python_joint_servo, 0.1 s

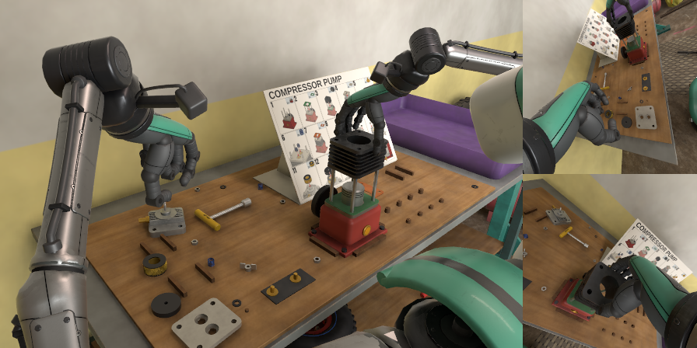R joints 126 44 -90 107 84 -78 55, 526 -74 239, -1 2 -100, 98 19 0, 76, tips 15 3 125, 21 93 125, 4 94 125, -13 94 121, -27 90 108. L joints 104 84 -55 104 116 -93 -20, 418 348 284, 0 0 -100, -65 76 0, 18, tips 17 -24 106, 17 -70 107, 7 -43 74, -10 -41 66, -22 -39 60. Torso joints 196. Base. Camera -82 492 578, 78 -43 -46, -48 -87 1
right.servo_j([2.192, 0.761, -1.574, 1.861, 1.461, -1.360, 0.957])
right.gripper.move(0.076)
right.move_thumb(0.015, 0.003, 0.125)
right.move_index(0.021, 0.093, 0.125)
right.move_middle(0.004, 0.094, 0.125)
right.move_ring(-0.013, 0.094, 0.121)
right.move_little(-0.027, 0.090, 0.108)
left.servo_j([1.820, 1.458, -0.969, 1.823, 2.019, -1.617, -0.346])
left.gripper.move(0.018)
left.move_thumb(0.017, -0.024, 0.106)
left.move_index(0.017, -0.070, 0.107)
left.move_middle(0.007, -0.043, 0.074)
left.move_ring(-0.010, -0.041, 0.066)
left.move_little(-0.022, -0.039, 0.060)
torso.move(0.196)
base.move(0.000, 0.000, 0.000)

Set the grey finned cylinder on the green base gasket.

right.servo_j([2.190, 0.764, -1.572, 1.871, 1.456, -1.360, 0.965])
right.gripper.move(0.061)
right.move_thumb(0.015, 0.043, 0.119)
right.move_index(0.020, 0.071, 0.125)
right.move_middle(0.004, 0.082, 0.124)
right.move_ring(-0.012, 0.088, 0.122)
right.move_little(-0.027, 0.091, 0.109)
left.servo_j([1.820, 1.463, -0.968, 1.827, 2.022, -1.616, -0.346])
left.gripper.move(0.019)
left.move_thumb(0.016, -0.024, 0.106)
left.move_index(0.017, -0.071, 0.107)
left.move_little(-0.021, -0.039, 0.059)
